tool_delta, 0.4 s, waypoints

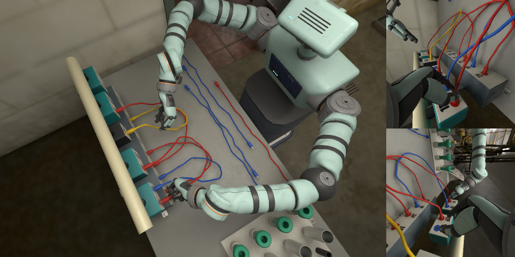R -125 649 247, -57 71 -41, 49 -10 -86, 12, tips 13 22 105, 13 56 105, 6 37 62. L -84 706 14, -57 72 -41, 49 -10 -87, 0, tips 14 -32 103, 14 -47 105, 6 -36 57. Base. Camera 912, -2 94 34, 100 2 0

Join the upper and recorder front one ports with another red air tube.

R499500504500500500500t500500500i500500500m500500500 L491502513500500499500t501481491i504521489m500500496 B500500500
